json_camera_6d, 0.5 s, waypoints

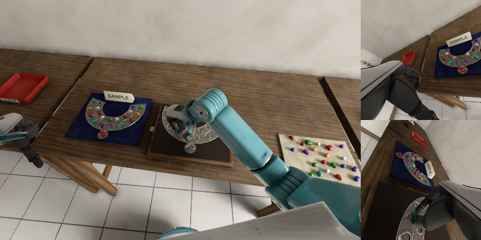R -15 30 632, -1 59 81, -75 -54 39, 3, tips 15 32 125, 16 57 126, 6 44 73. L -371 63 445, -1 59 81, 53 69 -50, 96, tips 15 12 123, 21 -106 124, 4 -106 125. Base. Head -12 53. Camera 593, 0 -60 -80
{"right": {"position": [-0.015, 0.030, 0.632], "rotation": [-0.666, 0.598, -0.445, -0.746, -0.543, 0.385], "gripper": 0.003, "thumb": [0.015, 0.032, 0.125], "index": [0.016, 0.057, 0.126], "middle": [0.006, 0.044, 0.073]}, "left": {"position": [-0.371, 0.063, 0.445], "rotation": [0.849, -0.421, 0.320, 0.529, 0.689, -0.496], "gripper": 0.096, "thumb": [0.015, 0.012, 0.123], "index": [0.021, -0.106, 0.124], "middle": [0.004, -0.106, 0.125]}, "base": [0.000, 0.000, 0.000], "head": [-0.211, 0.925]}

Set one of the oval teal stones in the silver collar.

{"right": {"position": [-0.015, 0.039, 0.645], "rotation": [-0.649, 0.611, -0.454, -0.761, -0.530, 0.375], "gripper": 0.000, "thumb": [0.015, 0.035, 0.124], "index": [0.016, 0.054, 0.125], "middle": [0.006, 0.044, 0.073]}, "left": {"position": [-0.372, 0.063, 0.445], "rotation": [0.849, -0.421, 0.320, 0.529, 0.689, -0.496], "gripper": 0.096, "thumb": [0.015, 0.012, 0.123], "index": [0.021, -0.106, 0.124], "middle": [0.004, -0.106, 0.125]}, "base": [0.000, 0.000, 0.000], "head": [-0.211, 0.925]}
